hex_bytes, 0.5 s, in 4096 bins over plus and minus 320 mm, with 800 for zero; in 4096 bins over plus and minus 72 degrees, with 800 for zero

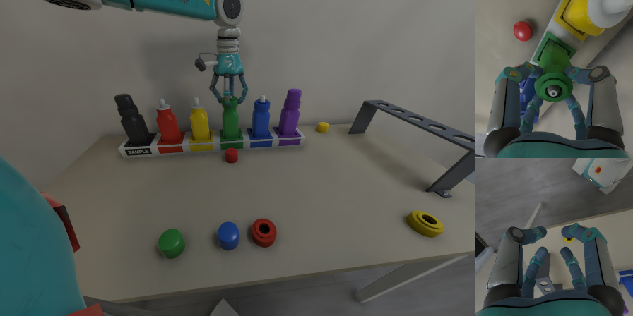R 447 89 28, 1 100 1, -59 0 80, 33, tips 0 -23 123, 23 0 123, 0 23 123, -23 0 123. L -25 166 511, 1 100 0, -99 0 12, 44, tips 0 29 122, 29 0 122, 0 -29 122, -29 0 122. Base. Head 38 38. Camera 335, 0 62 79, 100 0 0

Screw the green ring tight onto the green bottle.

800800800800800800BDD8008008008008008008008008008008008008047FE820800800800C3C8007E17E37E38007E47FA8217D98228007DF800800800800800
